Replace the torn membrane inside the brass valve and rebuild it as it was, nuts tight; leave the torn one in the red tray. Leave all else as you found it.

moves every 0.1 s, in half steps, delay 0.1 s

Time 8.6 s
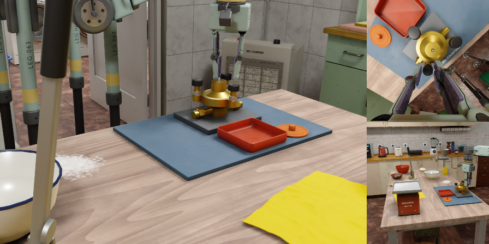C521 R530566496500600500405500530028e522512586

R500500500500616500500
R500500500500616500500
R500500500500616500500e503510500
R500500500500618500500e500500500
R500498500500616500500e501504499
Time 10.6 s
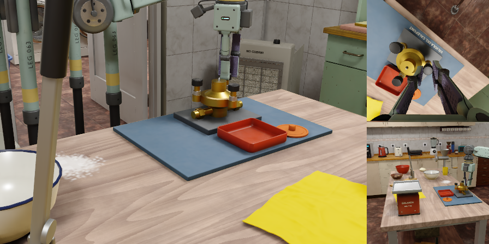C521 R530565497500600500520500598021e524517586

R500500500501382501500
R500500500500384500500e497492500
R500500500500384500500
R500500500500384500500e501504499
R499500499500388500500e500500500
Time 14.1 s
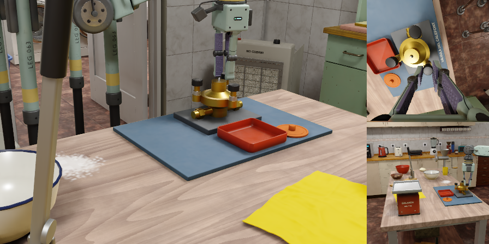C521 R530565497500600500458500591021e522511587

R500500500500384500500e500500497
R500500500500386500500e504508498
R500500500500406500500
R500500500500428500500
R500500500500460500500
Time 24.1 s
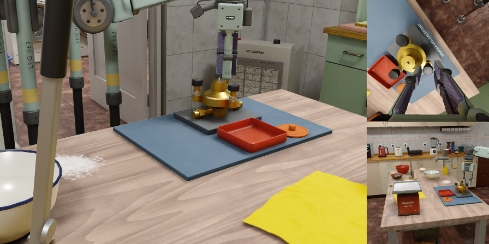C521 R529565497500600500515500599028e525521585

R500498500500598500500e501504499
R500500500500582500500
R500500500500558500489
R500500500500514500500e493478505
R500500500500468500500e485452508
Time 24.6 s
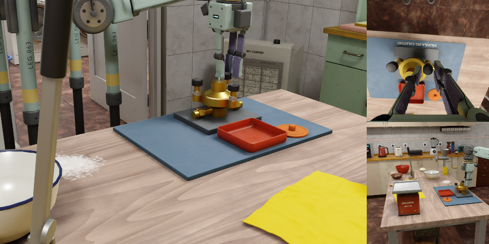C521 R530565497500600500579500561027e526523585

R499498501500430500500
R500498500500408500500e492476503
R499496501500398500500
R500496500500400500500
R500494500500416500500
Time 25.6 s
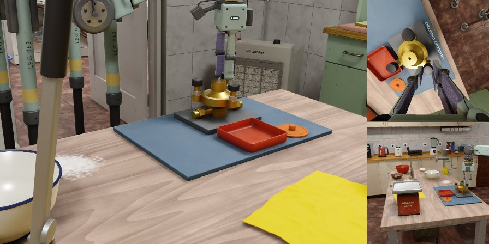C521 R530565497500600500485500599021e521510587

R499494499500456500500e507516498
R499494499500432500500
R499494499500416500500e497492497
R499494499500408500500e501502499
R499494499499404501500
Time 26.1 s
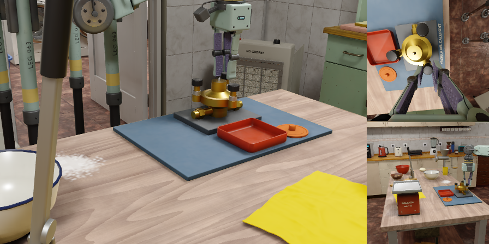C521 R530565497501600500445500584021e521510587

R499494499499404501500e499496499
R499494499499408501500e501504499
R500494497500422500500
R500494497500442500500
R500494497499466501500
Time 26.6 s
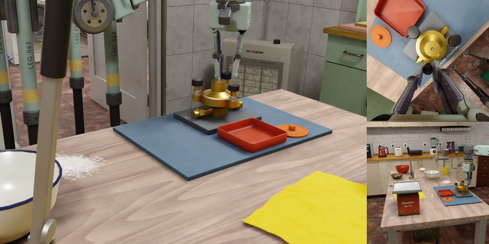C521 R530565497500600501402500518021e521510586

hold
hold
hold
R500496497499526499510
R500496497499554499507
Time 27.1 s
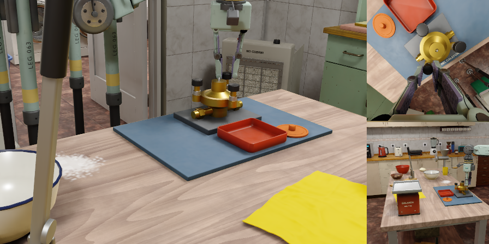C521 R530565497500600501400500503021e521509586

R500500500500584500500
R500504500499602501500
R500504500500612500500
R500502500500612500500
R500500500500614500500
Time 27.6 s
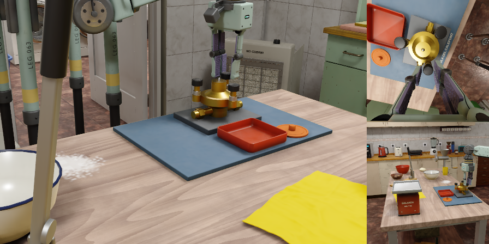C521 R530565496500600499420500561028e524516586

R500500500500614500500e503508500
R500500500500614500500
R500498500501612499500e501502499
R500500500500612500500e497490500
R500500500500614500500
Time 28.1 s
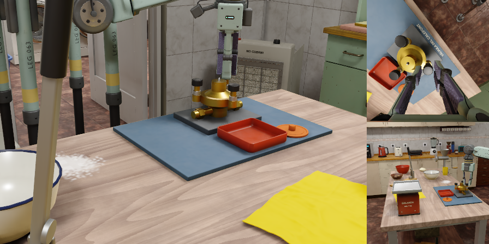C521 R530565497500600500519500598028e525521585

R501500501500612500500
R500500500500608500500
R500500500500592500500
R499500499500568500488
R500500500500520500500
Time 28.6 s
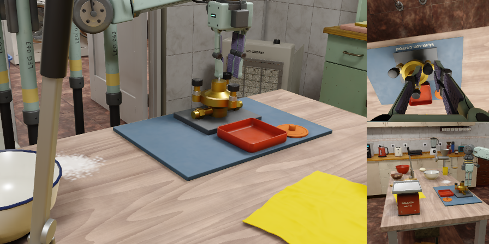C521 R530565497500600500591500542028e526525584

R500500500500472500500e490466508
R500500500500434500500e481436512
R500500500501412499500
R500498500500402500500
R500498500500404500500e495486503
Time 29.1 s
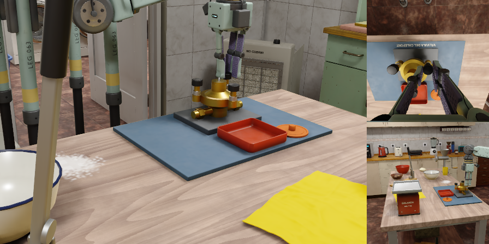C521 R530565497500600500576500565021e524517586

R500496500500406500500
R500496500500406500500
R500496500500420500500
R500498500500440500500
R500498500500466500500
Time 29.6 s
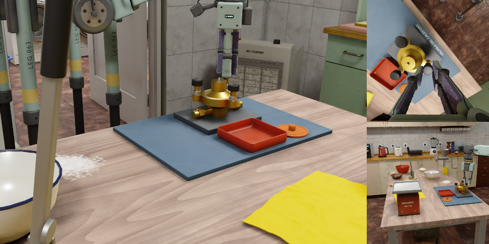C521 R530564497500600500512500599021e522511586

R500500500500488500500
R500500500
hold
R500498500
R500490500
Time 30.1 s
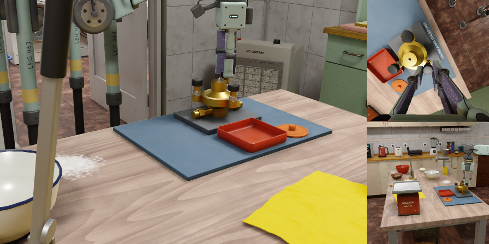C521 R530564497500600500491500600021e521510586

R500482503500498500500
R506480511500490500500
R515486522500480500500
R526498540500472500500
R533510553500466500500
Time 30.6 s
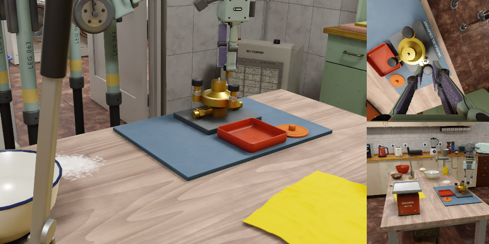C521 R531561499500600500484500599021e520508588

R539530562500462500500
R539548559500462500500
R531572547500466500500
R522588533500472500500
R509576516
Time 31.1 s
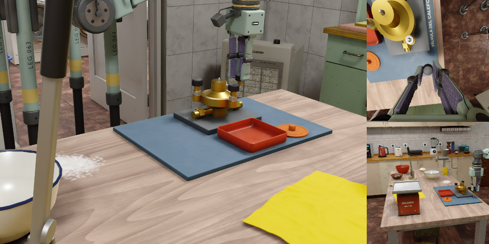C521 R540572513500600500452500588021e516512600

R503554505501494499500
R500526500
R499512499500500500500
R500504500
hold
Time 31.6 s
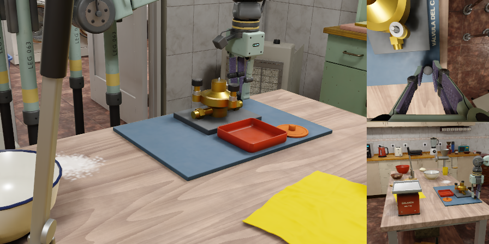C521 R541583515500600500448500585021e517517602

hold
R500500500500500500510
R500500500500500500509
hold
hold
R500490500
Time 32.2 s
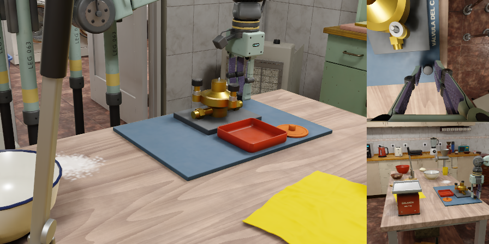C521 R541583515500600500448500585030e517517602

R500474500
R497456497500500500495
R492444490
R487440478e502478480
R480440466e513494471
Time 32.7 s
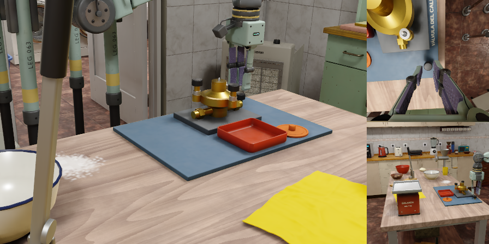C521 R540575514500600500448500585025e516513601

R474446458e515494462
R469456451e513486455
R468466449
R469480451
R475494462
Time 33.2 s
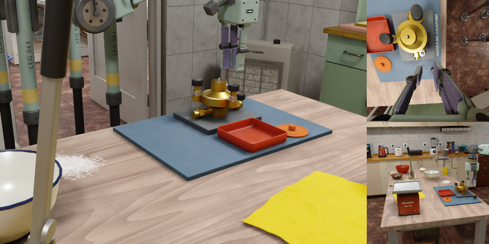C521 R534562503500600500448500585025e519510592

R483500474
R491502486
R495502493
hold
hold
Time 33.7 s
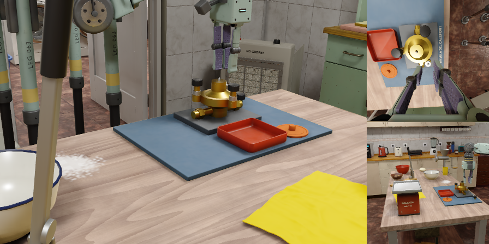C521 R530561497500600500448500585025e521508586

hold
R501508501
R501516501
R500526500
R500532500
R500532500
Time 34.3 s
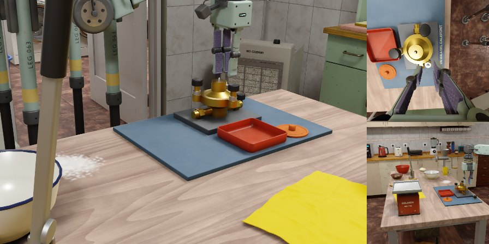C521 R530564497500600500448500585025e521510587

R500528500
R500520500
R500512500500500500484
R500506500
R500504500
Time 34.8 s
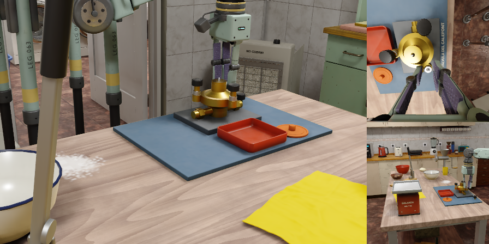C521 R530571497500600500448500585024e522513587

hold
hold
R500500500
R500498500
R500490500
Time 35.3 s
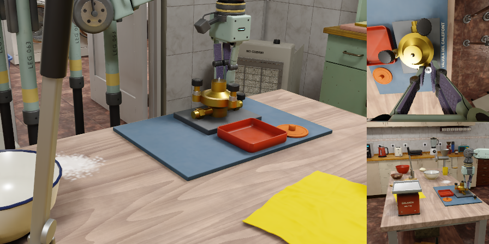C521 R530571497500600500448500585014e522513587

R500482500
R500472500
R500468500
R500468500
R503472500500502500500
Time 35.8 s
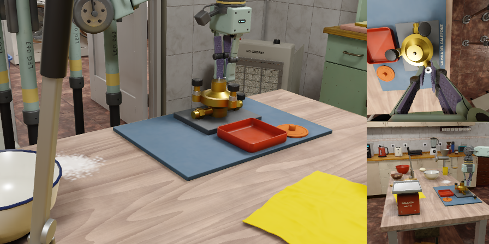C521 R530566497500600500448500585014e521511587

R514484496500510500500
R528496493500522500500
R552512490500532500500
R574524486500538500500
R591536482501540499500
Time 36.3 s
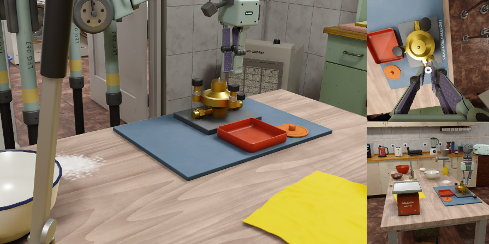C521 R536563496500600500460500592014e523512585

R601546480501540499500
R597552482500540497500
R587556484499540499500
R565554488499536499500
R545554492500530497500
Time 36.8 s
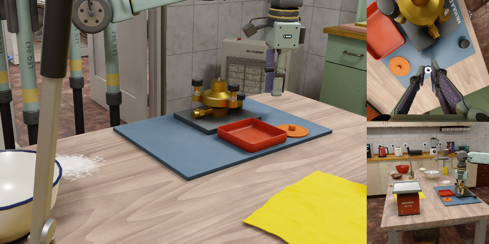C521 R557573492499600501491499600014e528522575

R521546495500516497500
R507540498
R500526500
R500514500
R500506500
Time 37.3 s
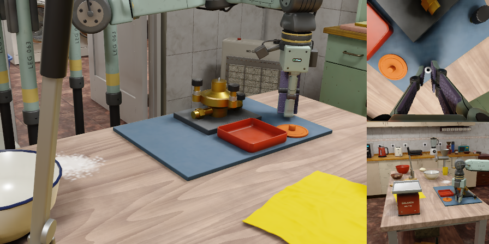C521 R565585490500600501508499600014e529529573

hold
hold
R500502500500500500510
hold
hold
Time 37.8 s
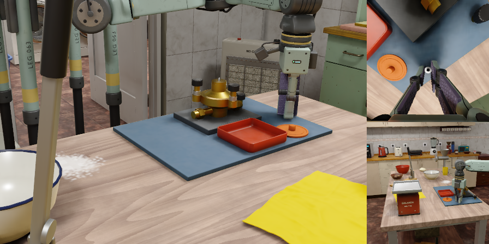C521 R565586490500600500508500600015e529529573

hold
hold
hold
R500490500
R500474500
R493454499500502500509
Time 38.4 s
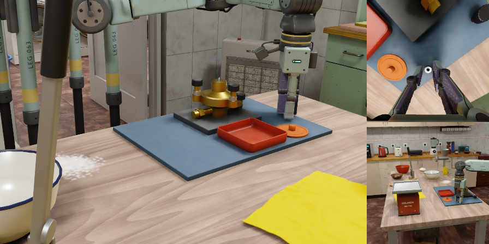C521 R565586490500600500508500600024e529529573

R481440497500506500500
R461430495500510500500
R440428495500514500500
R420426493500516500500
R410432492500516500500
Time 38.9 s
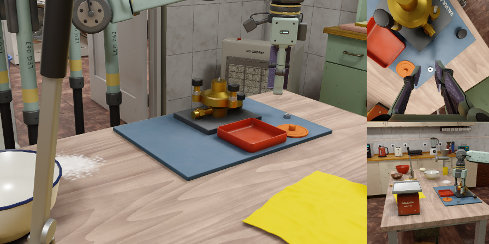C521 R558571489500600500515500599033e528521574

R406444491501514501500
R405458490500514503500
R405474490500516503500
R409486491501516501500
R409496491500516500500
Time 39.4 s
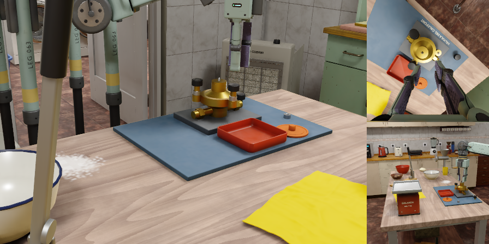C521 R532557487501600500529500596033e525513575

R412504491499514501500e497490492
R429510492500514503500
R450514493500516503500
R471516496500514503500
R490514499500512500500
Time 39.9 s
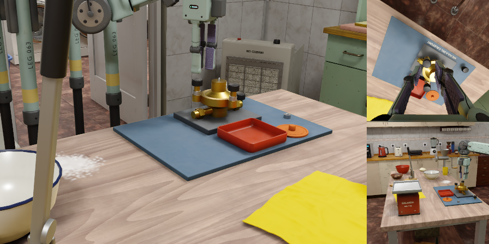C521 R514559484500600500542500591033e525512573

R499510501500508500500
hold
hold
hold
R500506500
R500514500
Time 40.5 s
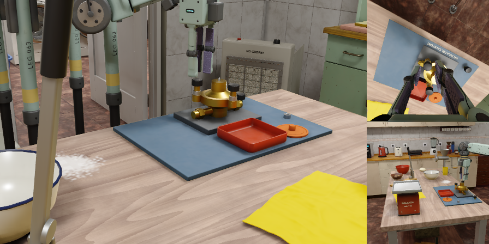C521 R513560485500600500546500589033e525513573

R500520500
R501520499
R501516499
R499510499500500500480
R499506501
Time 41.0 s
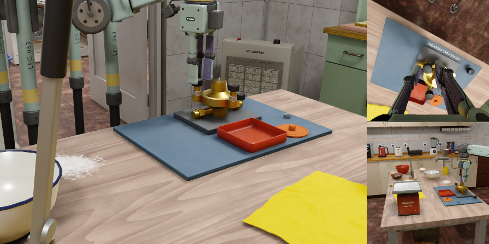C521 R513565484500600500546500589033e526515573

R500504500500496500500
R500502500500476500500
R500502500500450500500
R500502500500422500500
R500500500500404500500
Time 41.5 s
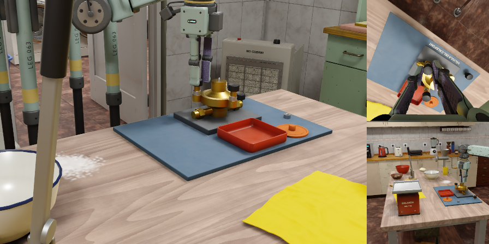C521 R513565484500600500536500593021e526514573

R500500500500392500500e496488502
R500500500500392500500e500500500
R500500500500390500500e504510498
R500500500500388500500
R500500500500390500500e501504499
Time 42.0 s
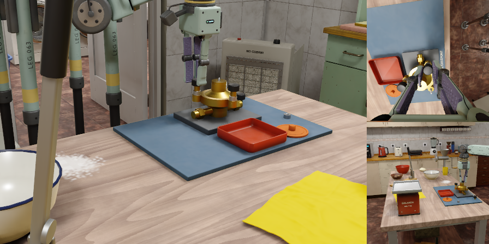C521 R513565484500600500443500582021e524511574

R500500500500388500500
R500500500500392500500e501502499
R500500500500388500500e500498500
R500500500500390500500e504510498
R500500500500390500500e501504499
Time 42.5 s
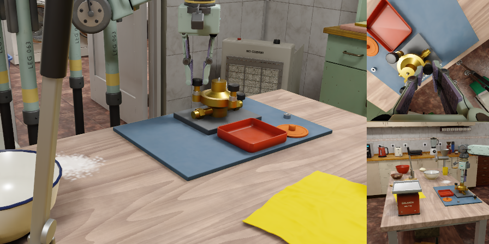C521 R513565485500600500400500508021e524510574

R500500500500390500500e499496501
R500500500500388500500e500500500
R500500500500388500500
R501500499500392500500e501504499
R501500499500390500500e500500500
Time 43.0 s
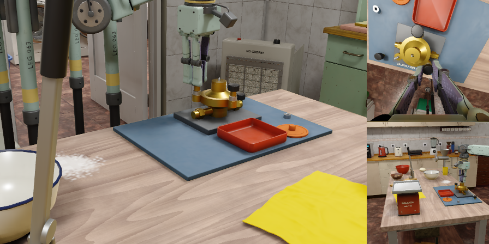C521 R513565485500600500446500416021e524510574

R501500499500388500500e505512497
R501500499500388500500e500498500
R501500499500394500500e501502499
R501500499500408500500e501506499
R501500499500430500500
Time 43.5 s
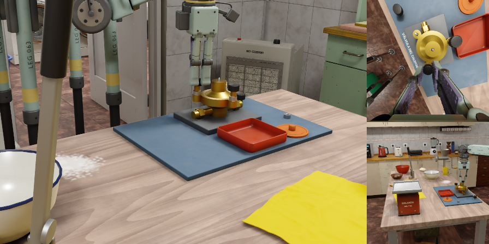C521 R513565485500600500539500408021e524511574

R501500499500460500500
hold
hold
hold
R501500499500526500510
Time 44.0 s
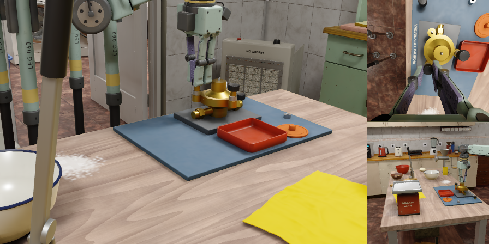C521 R513565485500600500567500426021e524510574

R501500499500552500507
R500502500500582500500
R500502500500600500500e515540492
R500500500500608500500
R500500500500612500500
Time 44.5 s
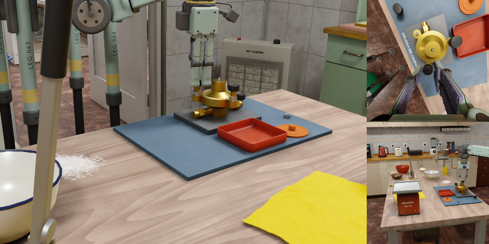C521 R513565484500600500522500402028e526516573

R500500500500612500500e503508497
R500500500500612500500
R501500501500612500500e501504499
R500500500500612500500e499496501
R500500500499612499500
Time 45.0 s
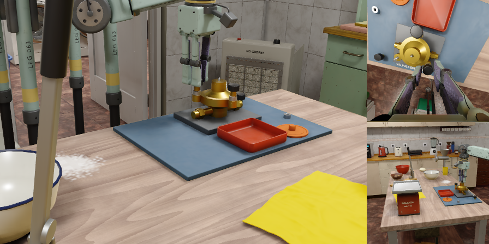C521 R513565484500600500430500429028e528521572

R499500501500614500500e500500500
R500500500500612500500e499496499
R500500500500610500500e500500500
R500500500500608500500e499496501
R500500500500612500500
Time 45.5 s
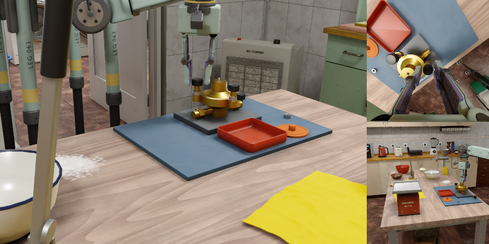C521 R513565484500600500402500519028e528520572

R500500500500612500500e499496501
R500500500500612500500e499496501
R500500500500610500500
R500500500500614500500e500498500
R500502500500612500500e499496501
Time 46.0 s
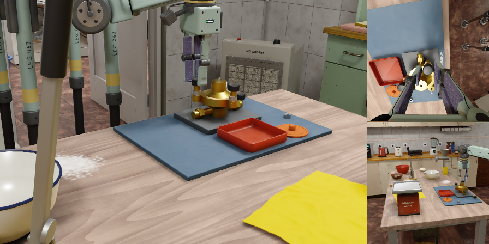C521 R513565485500600500453500588028e528521572

R500498500500606500500e497490503
R500500500500590500500e497492503
R500500500500564500489
R500500500500514500500
R500500500500466500500
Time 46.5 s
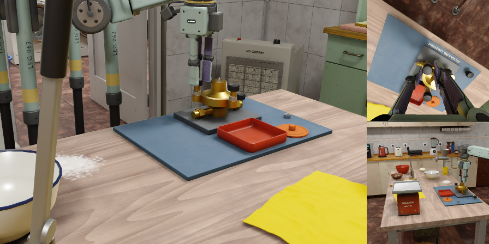C521 R513565485500600500544500590028e527519572

R500500500500424500500
R500500500500402500500
R500500500500390500500e483454507
R500500500500388500500e486462506
R500500500500386500500e495486503
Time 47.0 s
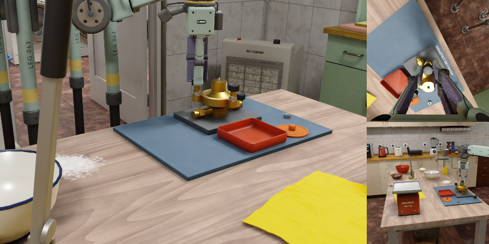C521 R513565484500600500483500599021e525513574

R500500500500388500500
R500500500500392500500e501504499
R500500500500388500500e500500500
R500500500500390500500e504510498
R500500500500388500500e500498500
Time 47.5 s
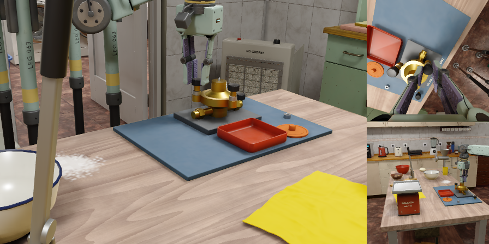C521 R513565485500600500408500539021e524510574

R500500500500388500500e501502499
R500500500500388500500e500500500
R501500499500390500500e501506499
R501500499500386500500e500502500
R501500499500390500500e497494500
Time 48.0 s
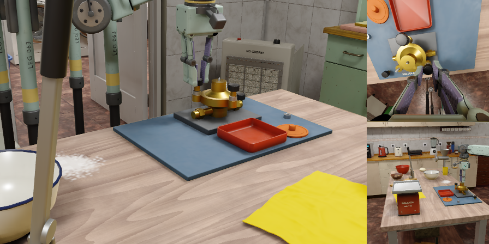C521 R513565485500600500417500444021e524511574

R501500499500386500500e500500500
R501500499500388500500e500500500
R501500499500390500500e503506500
R501500499501390499500e497490500
R501500499501392499500e503504497
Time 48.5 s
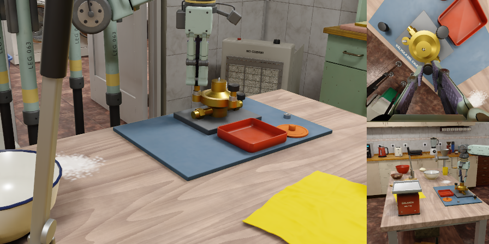C521 R513565485499600500501500400021e524511574

R501500499501408499500e501502499
R501500499500432500500
R501500499500460500500
R503500500500484500500
hold
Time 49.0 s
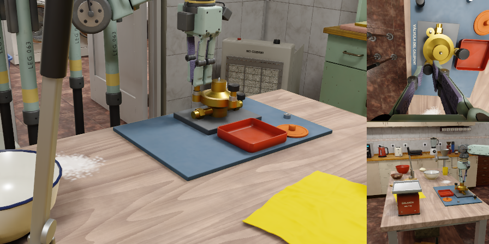C521 R513565484500600500565500424021e524510574

hold
R501500499500524500510
R501500499500552500507
R501500499500582500500e514534494
R500500500500602500500
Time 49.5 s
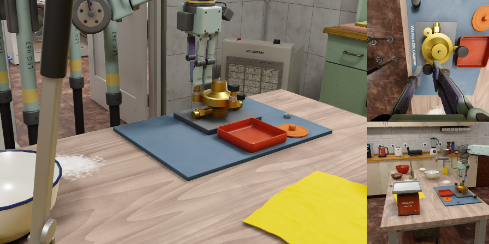C521 R513565484500600500554500416025e525511574

R499500501500610500500
R499500501500612500500
R500500500500610500500e505518497
R500500500500612500500e501504499
R500500500500612500500
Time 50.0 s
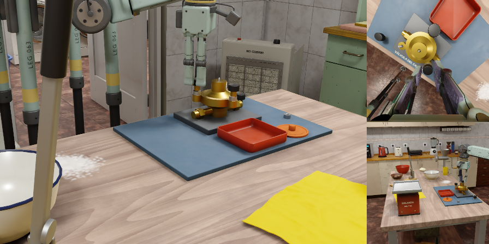C521 R513565484500600500463500407028e528520572

R500500500500610500500e500500500
R500502500500612500500e500500503
R501500501499612499500e496488504
R500500500500612500500e499496501
R500500500500612500500
